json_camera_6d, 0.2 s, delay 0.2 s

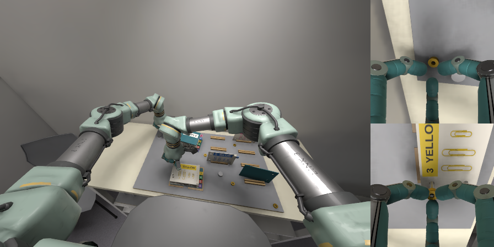R -48 193 609, 0 74 67, -62 52 -58, 11, tips 0 -14 132, 11 7 132, -12 7 132. L -147 41 839, 2 65 76, 37 70 -61, 18, tips 0 17 133, 14 -9 132, -15 -9 132. Base. Camera 628, 0 -75 -67
{"right": {"position": [-0.048, 0.193, 0.609], "rotation": [0.784, 0.414, -0.463, -0.621, 0.523, -0.583], "gripper": 0.011, "thumb": [0.000, -0.014, 0.132], "index": [0.011, 0.007, 0.132], "middle": [-0.012, 0.007, 0.132]}, "left": {"position": [-0.147, 0.041, 0.839], "rotation": [0.928, -0.298, 0.225, 0.373, 0.699, -0.611], "gripper": 0.018, "thumb": [0.000, 0.017, 0.133], "index": [0.014, -0.009, 0.132], "middle": [-0.015, -0.009, 0.132]}, "base": [0.000, 0.000, 0.000]}

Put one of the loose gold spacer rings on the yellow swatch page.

{"right": {"position": [-0.048, 0.198, 0.614], "rotation": [0.784, 0.414, -0.463, -0.621, 0.523, -0.583], "gripper": 0.000, "thumb": [0.000, -0.010, 0.129], "index": [0.008, 0.004, 0.130], "middle": [-0.007, 0.003, 0.129]}, "left": {"position": [-0.147, 0.041, 0.839], "rotation": [0.928, -0.297, 0.226, 0.373, 0.699, -0.611], "gripper": 0.017, "thumb": [0.000, 0.016, 0.132], "index": [0.014, -0.009, 0.132], "middle": [-0.015, -0.009, 0.132]}, "base": [0.000, 0.000, 0.000]}
